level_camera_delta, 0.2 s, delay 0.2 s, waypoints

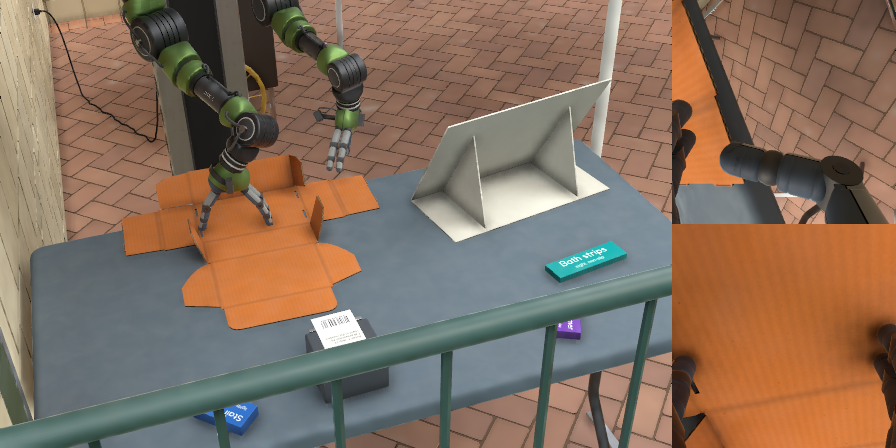R -285 1121 1656, 1 100 0, 99 -1 13, 126, tips 0 -76 145, 12 74 146, -12 75 146. L -45 1131 1899, -17 87 -47, 20 50 85, 30, tips 0 -27 116, 12 -74 146, -12 -74 146. Base. Camera 1876, -3 57 82, 100 5 0

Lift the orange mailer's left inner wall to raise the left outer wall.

R499508501500500501493t500505502i500496501m500495502 L503522531493471516499t500500499i500500500m500499500 B501500500
